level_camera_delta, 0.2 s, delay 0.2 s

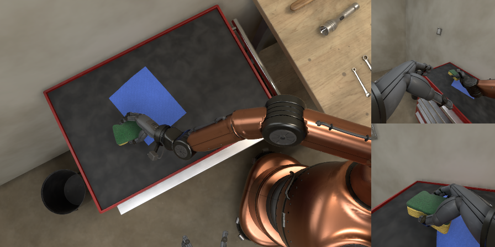R -200 1038 132, -76 61 -22, -39 -16 90, 52, tips 12 7 104, 18 71 105, 3 71 105, -11 67 102. L 35 845 -156, -12 48 87, 99 2 13, 81, tips 13 10 103, 18 -89 104, 3 -89 105, -11 -90 102. Camera 1103, -2 99 15, 100 2 0

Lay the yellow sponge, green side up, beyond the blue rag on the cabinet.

R475534453500491500485t500505500i500497500m500499500r500499500 L500500500
